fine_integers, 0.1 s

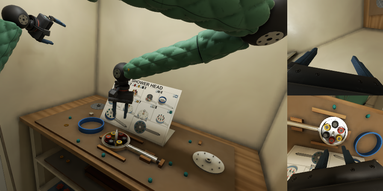R 444 -431 144, 0 0 -100, 9 100 0, 42. L 663 -44 474, 93 -31 -22, 0 58 -82, 110. Base. Camera -244 -488 486, 95 -6 -32, -2 -99 12
44415,-43116,14355,1466,31367,-32,4163,66314,-4389,47388,-6250,17826,-9236,11000,0,0,0

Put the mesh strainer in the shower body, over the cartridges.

49680,-38873,14411,1904,31368,-2,4163,66610,-4406,47253,-6257,17852,-9230,11000,-6,-1,-7
